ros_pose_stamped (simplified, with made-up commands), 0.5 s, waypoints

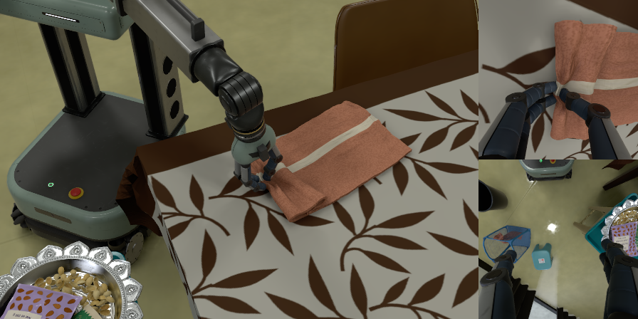R 666 72 993, 0 0 -100, 0 100 0, 126, tips 0 -75 146, 12 74 147, -12 74 147. L 363 755 786, -14 10 -99, -81 57 17, 1, tips 0 9 146, 12 -9 146, -12 -9 148. Camera 1093 1054 1673, -62 -30 -72, -39 92 -4
right_pose: {position: {x: 0.6657, y: 0.0716, z: 0.9927}, orientation: {x: 0.000, y: -1.000, z: 0.001, w: 0.000}}
right_gripper: {position: 0.1261}
right_thumb: {thumb_x: 0.0000, thumb_y: -0.0749, thumb_z: 0.1456}
right_index: {index_x: 0.0115, index_y: 0.0736, index_z: 0.1467}
right_middle: {middle_x: -0.0115, middle_y: 0.0736, middle_z: 0.1467}
left_pose: {position: {x: 0.3632, y: 0.7554, z: 0.7865}, orientation: {x: 0.459, y: -0.884, z: -0.075, w: 0.041}}
left_gripper: {position: 0.0013}
left_thumb: {thumb_x: 0.0000, thumb_y: 0.0092, thumb_z: 0.1464}
left_index: {index_x: 0.0115, index_y: -0.0094, index_z: 0.1462}
left_middle: {middle_x: -0.0115, middle_y: -0.0091, middle_z: 0.1477}

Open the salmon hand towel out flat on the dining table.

right_pose: {position: {x: 0.6654, y: 0.0718, z: 0.9928}, orientation: {x: 0.000, y: -1.000, z: 0.000, w: 0.000}}
left_pose: {position: {x: 0.3628, y: 0.7555, z: 0.7865}, orientation: {x: 0.459, y: -0.884, z: -0.075, w: 0.041}}
left_gripper: {position: 0.0373}
left_thumb: {thumb_x: 0.0000, thumb_y: 0.0275, thumb_z: 0.1453}
left_index: {index_x: 0.0115, index_y: -0.0260, index_z: 0.1462}
left_middle: {middle_x: -0.0115, middle_y: -0.0256, middle_z: 0.1465}
